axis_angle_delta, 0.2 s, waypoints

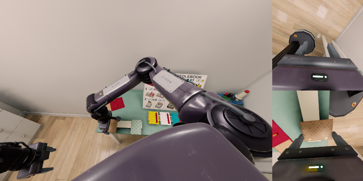R 389 32 832, 0 0 -100, -86 52 0, 101. L 330 331 919, 0 0 -100, 99 -15 0, 70. Base. Head -29 52. Camera 121 -33 1485, 54 -30 -79, -48 -88 0

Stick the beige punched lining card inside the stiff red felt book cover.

right position: -0.1 -0.1 -0.1; gripper: 9.5
left position: 0.0 0.0 0.0
head: 0.1 0.0
